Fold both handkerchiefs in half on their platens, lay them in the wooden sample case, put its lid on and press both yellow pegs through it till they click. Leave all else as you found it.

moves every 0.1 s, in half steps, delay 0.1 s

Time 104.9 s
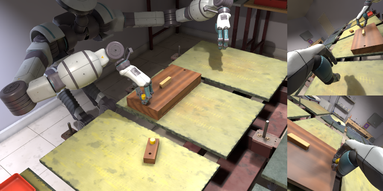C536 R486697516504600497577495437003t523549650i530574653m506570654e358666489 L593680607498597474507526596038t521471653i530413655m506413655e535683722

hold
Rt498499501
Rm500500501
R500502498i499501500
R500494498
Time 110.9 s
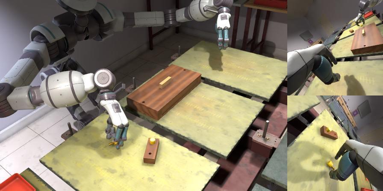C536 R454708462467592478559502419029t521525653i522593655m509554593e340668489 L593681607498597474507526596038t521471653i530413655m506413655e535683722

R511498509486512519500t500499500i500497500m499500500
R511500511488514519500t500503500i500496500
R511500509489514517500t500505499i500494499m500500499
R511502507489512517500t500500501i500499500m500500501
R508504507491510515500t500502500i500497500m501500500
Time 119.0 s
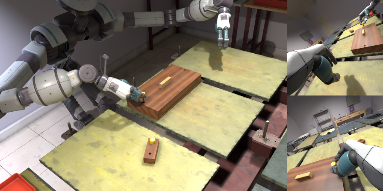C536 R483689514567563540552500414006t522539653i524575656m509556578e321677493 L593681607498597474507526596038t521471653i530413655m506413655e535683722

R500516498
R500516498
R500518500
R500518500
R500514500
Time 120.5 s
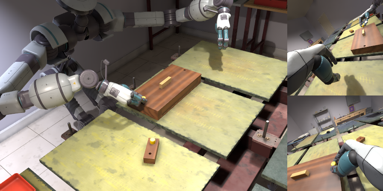C536 R483695513567563540552500414005t523540653i524575655m509556578e320679494 L593680607498597474507526596038t521471653i530413655m506413655e535683722

R500506500t502526491i505474490
R502508500i505473490
R502510500i504473489
R502510500t501526491
R502508500
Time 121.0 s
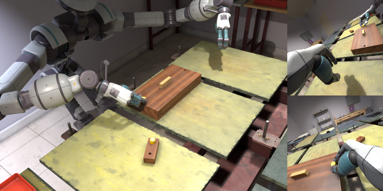C536 R483696513567563540552500414005t523540653i524574655m509556578e320679494 L593680607498597474507526596038t521471653i530413655m506413655e535683722

R502508500
R502508500
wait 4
R502512500
R504518500
R504520502e502498498
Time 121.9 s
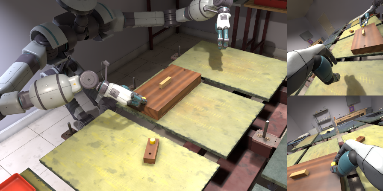C536 R483697513567563540552500414005t523540653i524574655m509556578e320680494 L593680607498597474507526596038t521471653i530413655m506413655e535683722

R504524502
R504524502
R504524502
hold
hold
R504518500
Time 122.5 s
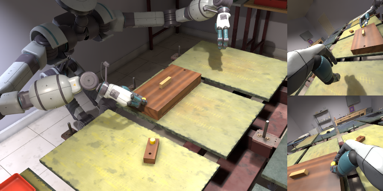C536 R483698514567562540552499414005t524540653i524574655m509556578e320679494 L593680607498597474507526596038t521471653i530413655m506413655e535684722

R504512500
R502510500
hold
hold
R502508502
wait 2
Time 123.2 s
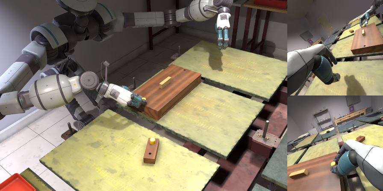C536 R483697513567563540551500414005t524540653i524574655m509556578e320679494 L593680607498597474507526596038t521471653i530413655m506413655e535684722

R502512500t501533487i506467485
R502514500t502534486i507465484
R504518502t502535486
R506522502
R506526502
R506528502
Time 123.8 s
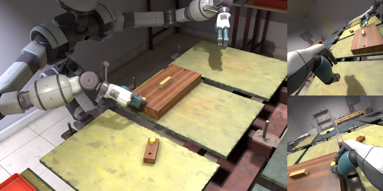C536 R483698513567562540552499414004t524540653i524574655m509556578e320679494 L593680607498597474507526596038t521471653i530413655m506413655e535684722

R506530502
hold
hold
R508530503
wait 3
R506522502
R504512500
R502506500
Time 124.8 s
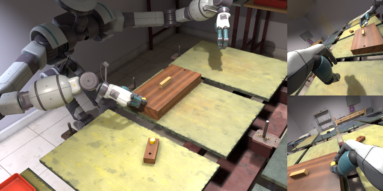C536 R483698513567562540552499414004t525540653i524574655m509556578e320680494 L593680607498597474507526596038t521471653i530413655m506413655e535684722

R500500500
R500498500
hold
hold
Rt501518494i503481493
R500496500t501500500i500499500
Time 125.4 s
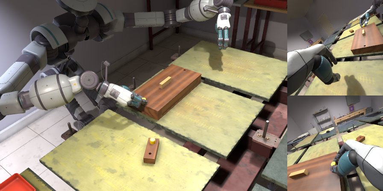C536 R483697513567563540551500414005t523540653i524574655m509556578e320679494 L593680607498597474507526596038t521471653i530413655m506413655e536684722

R498492498t500499500i500501500
R494486496
R489472493t501500500i500500499
R485464493i500501500
R485462491t500496500i499506500m500500502
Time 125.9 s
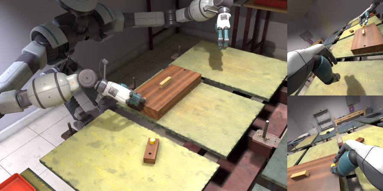C536 R482693512567563540551500414007t523538654i524575655m509556578e319678494 L593680607498597474507526596038t521471653i530413655m506413655e535684722

R487466489t499493500i499508500m500496505
R492462477496500506500t498491500i499510500m500500507e498476500
R495460463493498511500t499490500i499510500m500498506
R506470448488498519500t499494500m500501508
R517490437484498527500
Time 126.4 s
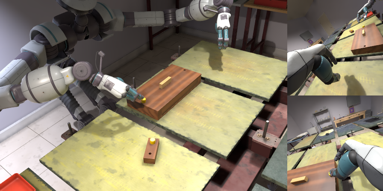C536 R479683506563568538552500415023t522527654i522588655m509554586e318673494 L593680607498597474507526596038t521471653i530413655m506413655e535683722

R526498430482496529500m500501505
R528502428480496530500
R526502428480498530500m500500502e569480485
R526500430480498530500e569476487
R528500430480498528500e571476490
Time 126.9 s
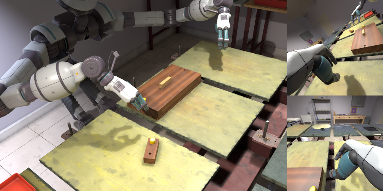C536 R485683486540588526555500417026t522526654i522590655m509554592e334669490 L593680607498597474507526596038t521471653i530413655m506413655e535683722

R530504430480498530500
R528504428478498530500
R528504428478498528500
R525504432480498528500
R525504438482498527500e568474503
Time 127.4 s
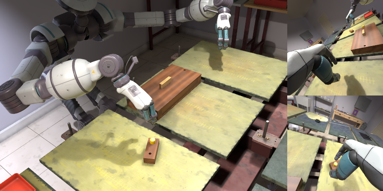C536 R491685466514599510558500418026t522526654i522590655m509554593e354663489 L593680607498597474507526596038t521471653i530413655m506413655e535683722

R520504453484498521500
R512502469489500513500
R505502484
hold
R500500500498500500500
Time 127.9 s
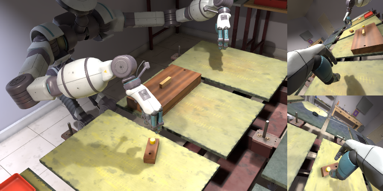C536 R494685456500600501559501419026t522526654i522590655m509554593e367659489 L593681607498597474507526596038t521471653i530413655m506413655e535683722

R500500500498500500500
hold
Rt499496500i500506500m500500505
Rt499484502i500519502m499503524
Rt500471500i502529500m497527550
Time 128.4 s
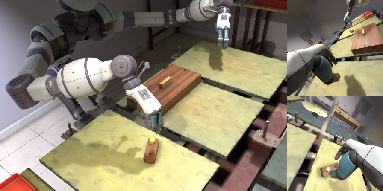C536 R494685456500600500559500419030t521524654i522594655m509554596e367659489 L593681607498597474507526596038t521471653i530413655m506413655e535683722

Rt500468498i506528498m497567553
Rt501476497i507521497m498564535
Rm500544511
Rt500495499i503505499m501521501
hold
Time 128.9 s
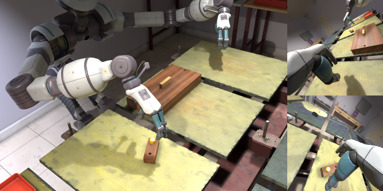C536 R494685456500600500559500419118t522487652i529629654m505622655e367659489 L593681607498597474507526596038t521471653i530413655m506413655e535683722

hold
R500504500t500502500i500495501m500499499
R500508500t500505501i500492501m500494499
R500514500t500508501i500489501m500491500
R500520502t500510501i500490500m500490500
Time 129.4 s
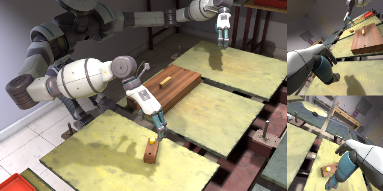C536 R494686456500600500559500419114t522490653i530623655m506626654e367659489 L593681607498597474507526596038t521471653i530413655m506413655e535683722

R500524502t500511500i500490500m500489500
R498524500t500511500i500490500m500489500
R498522500t500511500i500490500m500489500
R498522500t500511500i500489500m500489500
R500524500t500511500i500489500m500489500
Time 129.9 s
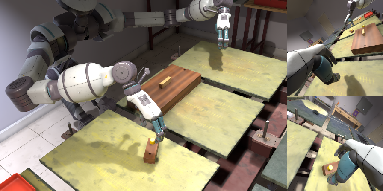C536 R494692457500600500559500419080t522507653i530606655m506609654e365662489 L593681607498597474507526596038t521471653i530413655m506413655e535683722

R500524500t500511500i500489500m500489500e494504500
R500520502t500510500i500489500m500489500
R498516502t500510500i500489500m499489500
R498514500t500509500i500495500m499490500
R500512498t500508500i500496500m500495500
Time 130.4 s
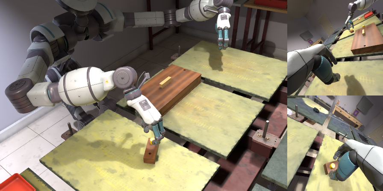C536 R494698457500600500559500419047t522523653i530589655m506591654e364664489 L593681607498597474507526596038t521471653i530413655m506413655e535683722

R502510500t500502500i500498500m500497500
R500510500t500503500
R500510500i500497500m500498500
R500510500t500508498i500494498m500496499
R500510500t500501500i500500499m500499500
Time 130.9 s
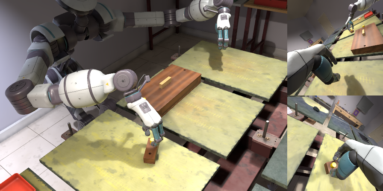C536 R494701457500600500559500419036t522529653i530585655m506586654e364665489 L593681607498597474507526596038t521471653i530413655m506413655e535683722

R500510500i500502500m500501500
R500508500
R500504500
R500502500
hold
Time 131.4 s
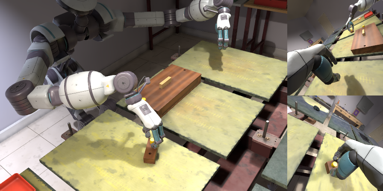C536 R494703457500600500559500419036t521530653i530586654m506586654e364666489 L593681607498597474507526596038t521471653i530413655m506413655e535683722

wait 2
Rt500504500i500497500m500497500
Rt500505500i500496500m500495500
Rt500505500i500496500
Rt500504500i500496500m500495500
Rt500504500i500496500m500495500
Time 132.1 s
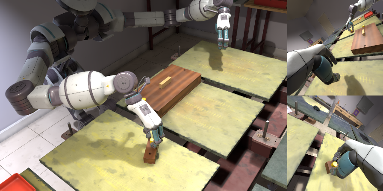C536 R494703457500600500559500419027t522534653i530582654m506582654e364666489 L593681607498597474507526596038t521471653i530413655m506413655e535683722

Rt500504500i500496500m500495500
Rt500504500i500496500m500495500
Rt500504500i500496500m500495500
Rt500504500i500496500m500495500
Rt499504500i500501500m500495500
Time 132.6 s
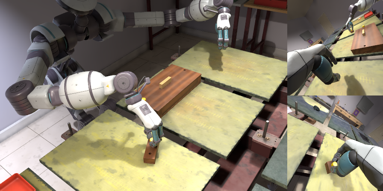C536 R494703457500600500559500419015t522540653i530577655m506574654e364666489 L593681607498597474507526596038t521471653i530413655m506413655e535683722

Rt500499500i500501500m500495500
Rt500504499i500496499m500499499
Rt501512496i500491498m500497498
Rt501514496i500491498
R500498500t501514495i500491497m501496498
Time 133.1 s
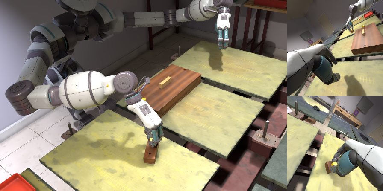C536 R494703457500600500559500419011t522542653i530576655m505571654e364666489 L593681607498597474507526596038t521471653i530413655m506413655e535683722

R500494500t501514496i499490497
R500486500t501515496i499489497m501495498
R500478500
R500468500i500489496
R500456500t501516495i500488496e506476500
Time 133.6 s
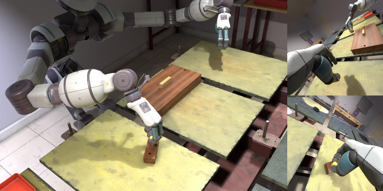C536 R494699457500600500559500419010t522542653i530576655m506571654e364666489 L593681607498597474507526596038t521471653i530413655m506413655e535683722

R500452500
R500458500t502517494
R502460506
R505454514i499488496m500494497
R513456535500498500500t502518494
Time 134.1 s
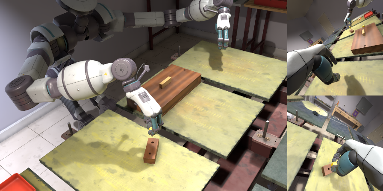C536 R494687458500600500559500419010t522543653i531575655m506571654e366661489 L593680607498597474507526596038t521471653i530413655m506413655e535684722

R523468560500496500500i499487495e520480504
R532482581500494500500e526486504
R535492591500494502500t502519494e532492505
R537498595500494502500i499486496e536490507
R538498597500494500500t503520493i499486495e538492507
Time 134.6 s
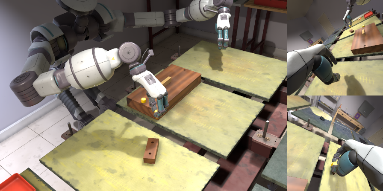C536 R501681477500600500562500422010t522543653i531575654m506571654e372657490 L593681607498597474507526596038t521471653i530413655m506413655e535684722

R536496599500494500500e540494507
R536504599502494502500e549498510
R541494596502494500500e547492512
R538496597502494500500e551490514
R534500599500494500500e555490516
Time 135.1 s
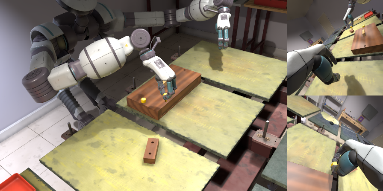C536 R511681504500600500566500425010t522543653i531575655m506571654e383655493 L593680607498597474507526596038t521471653i530413655m506413655e535683722

R538496597500494500500e557490519
R538498597500494500500e559492521
R538500597502494500500e558490523
R536498597502494500500
R536498597500494500500
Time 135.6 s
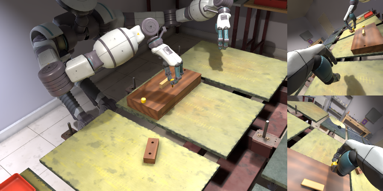C536 R521680530500600500570500429010t522543653i531575655m506571654e399652498 L593681607498597474507526596038t521471653i530413655m506413655e535683722

R538496597500494500500
R538498597500494500500e567488537
R536498597500494500500e563482539
R536496599502494500500
R536496597502494500500
